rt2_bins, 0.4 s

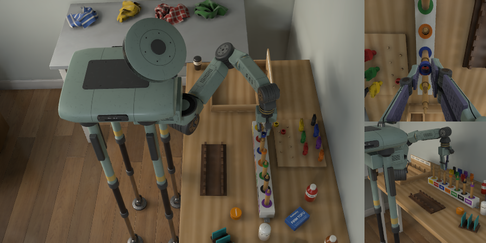R 578 -58 192, 0 0 -100, -100 0 0, 21. Base. Camera 363 -1213 1680, -8 63 -77, 100 3 -7

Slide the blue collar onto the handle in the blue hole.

0 128 128 121 128 128 128 230 128 128 128
